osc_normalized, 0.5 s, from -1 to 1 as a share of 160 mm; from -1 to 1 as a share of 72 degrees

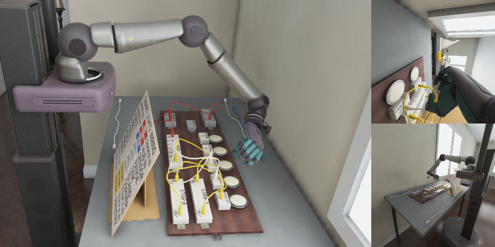R 565 -124 921, -69 -29 -66, 34 -94 6, 13, tips 18 27 106, 17 67 108, 6 43 74, -10 40 66, -21 39 60. Base. Camera 265 -984 1510, 12 88 -46, 99 -10 6

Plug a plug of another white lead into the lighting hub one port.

[-0.003, 0.397, 0.193, 0.026, -0.291, -0.377, 0.86, 0.001, 0.018, 0.004, 0.003, -0.014, 0.003, -0.001, -0.001, 0.002, 0.000, 0.000, 0.003, -0.003, 0.003, 0.002, 0.000, 0.000, 0.000]
